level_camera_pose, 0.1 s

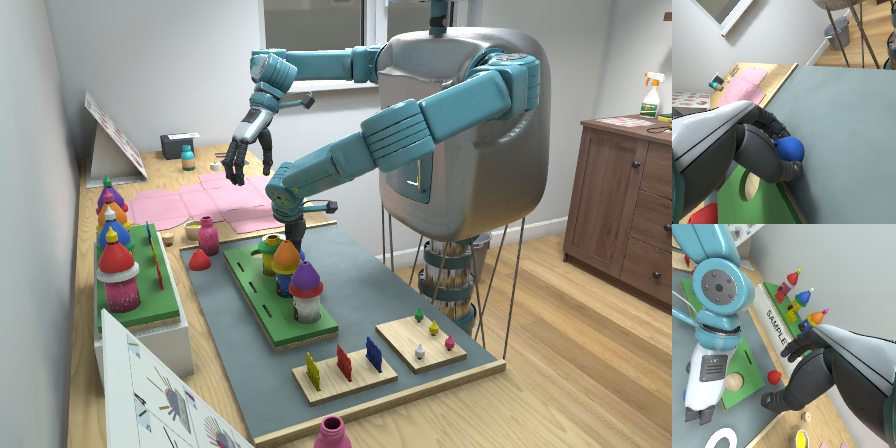R -179 315 1069, 0 100 0, -60 0 -80, 66, tips 15 9 124, 21 89 125, 4 90 125. L -95 497 1058, 0 100 0, 15 0 -99, 40, tips 15 -20 124, 21 -74 125, 4 -75 125. Base. Camera 520, 0 37 93, 100 1 0
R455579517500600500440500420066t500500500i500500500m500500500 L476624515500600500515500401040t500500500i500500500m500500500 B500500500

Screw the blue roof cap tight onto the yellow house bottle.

R455579517500600500440500420058t500504500i500495500m500495500 L476625514500600500515500401025t503473492i499520495m501511497
